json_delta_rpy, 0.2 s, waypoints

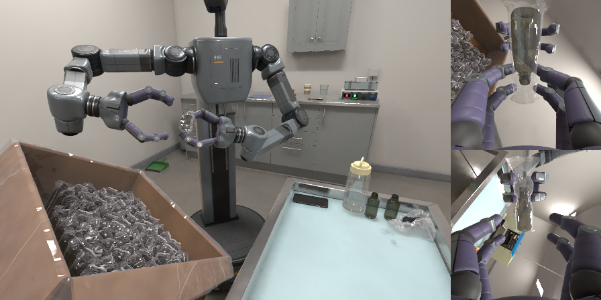R 513 -337 459, 10 96 -25, -38 27 89, 89, tips 22 -54 176, 22 54 176, -22 54 176, -22 -54 176. L 453 -270 410, -9 -96 26, -37 27 89, 27, tips 22 21 176, 22 -26 176, -22 -27 176, -22 25 175. Camera 1244 -386 619, -89 29 -36, 32 95 -3

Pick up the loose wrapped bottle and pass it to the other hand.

{"right": {"position": {"x": 0.8, "y": 15.0, "z": -4.2}, "grip": 0.53, "thumb": {"thumb_x": 0.0, "thumb_y": 5.0, "thumb_z": 0.0}, "index": {"index_x": 0.0, "index_y": -5.0, "index_z": 0.0}, "middle": {"middle_x": 0.0, "middle_y": -5.0, "middle_z": 0.0}, "ring": {"ring_x": 0.0, "ring_y": 4.0, "ring_z": 0.0}}, "left": {"position": {"x": 0.0, "y": -0.3, "z": 0.2}, "grip": 0.08, "thumb": {"thumb_x": 0.4, "thumb_y": -11.5, "thumb_z": -4.1}, "index": {"index_x": 0.0, "index_y": 15.8, "index_z": -4.8}, "middle": {"middle_x": 0.0, "middle_y": 15.2, "middle_z": -4.6}, "ring": {"ring_x": 0.0, "ring_y": -13.9, "ring_z": -4.4}}}
